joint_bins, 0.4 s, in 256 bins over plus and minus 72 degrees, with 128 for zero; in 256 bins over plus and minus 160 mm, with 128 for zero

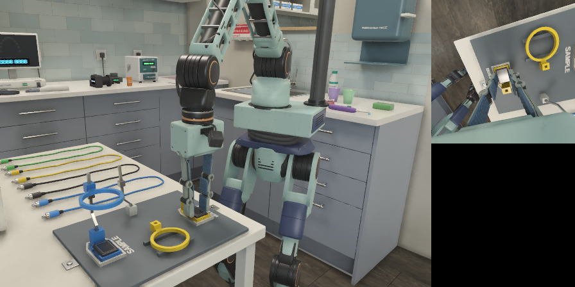R joints -5 47 1 88 -1 46 114, 587 48 34, 0 0 -100, 95 -32 0, 30. Torso joints 393. Camera 1163 403 367, -84 -46 -28, -48 88 2

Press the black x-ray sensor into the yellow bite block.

128 128 128 128 128 128 129 74 128
